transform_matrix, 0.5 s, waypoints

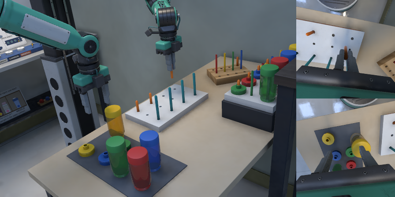R 414 -270 154, 1 0 -100, 8 100 0, 70. L 433 126 139, 1 0 -100, 8 100 1, 9. Base. Camera 1153 -837 626, -60 66 -46, 78 62 -11
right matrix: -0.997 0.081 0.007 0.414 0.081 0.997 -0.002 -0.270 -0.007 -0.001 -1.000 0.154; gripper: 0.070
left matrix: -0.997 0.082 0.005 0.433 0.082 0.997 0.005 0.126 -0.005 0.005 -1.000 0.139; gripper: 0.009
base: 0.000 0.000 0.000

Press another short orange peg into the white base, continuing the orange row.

right matrix: -0.997 0.082 0.003 0.414 0.082 0.997 0.002 -0.270 -0.003 0.003 -1.000 0.154
left matrix: -0.997 0.083 0.009 0.416 0.083 0.996 0.012 0.077 -0.008 0.012 -1.000 0.093; gripper: 0.000
base: 0.000 -0.001 0.000
